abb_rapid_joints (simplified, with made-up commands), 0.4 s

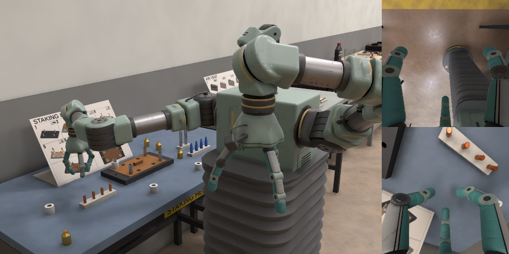R joints 84 22 90 92 58 113 26, 283 -651 94, -1 0 -100, 100 5 -1, 45, tips 0 -30 146, 26 16 146, -27 15 146. L joints 128 38 -104 89 -105 125 -53, 487 229 365, 0 0 -100, 51 -86 0, 142, tips 0 82 147, 71 -41 147, -71 -41 147. Torso joints 393. Base. Camera 1087 565 698, -74 -61 -30, -63 78 -2
T_ROB_R: MoveAbsJ [84.0,22.4,89.9,91.6,58.3,112.9,26.1], v10, fine, tool0;
T_ROB_R: g_MoveTo 45.1;
T_ROB_R: Set_thumb [0.0,-30.1,146.2];
T_ROB_R: Set_index [26.5,15.5,146.4];
T_ROB_R: Set_middle [-26.7,15.4,146.4];
T_ROB_L: MoveAbsJ [127.8,38.1,-104.1,88.7,-105.1,125.2,-53.4], v10, fine, tool0;
T_ROB_L: g_MoveTo 142.1;
T_ROB_L: Set_thumb [0.0,82.0,146.6];
T_ROB_L: Set_index [71.1,-41.1,146.5];
T_ROB_L: Set_middle [-71.1,-41.0,146.5];
Set_torso [392.6];
Set_base [0.0,0.0,0.0];

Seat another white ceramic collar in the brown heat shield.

T_ROB_R: MoveAbsJ [81.0,16.0,84.4,75.2,61.0,117.6,47.0], v300, fine, tool0;
T_ROB_R: g_MoveTo 45.2;
T_ROB_R: Set_thumb [0.0,-30.2,146.2];
T_ROB_R: Set_index [26.5,15.7,146.3];
T_ROB_R: Set_middle [-26.7,15.6,146.3];
T_ROB_L: MoveAbsJ [127.7,38.2,-104.1,88.9,-105.1,125.2,-53.3], v10, fine, tool0;
Set_base [0.0,0.1,0.0];
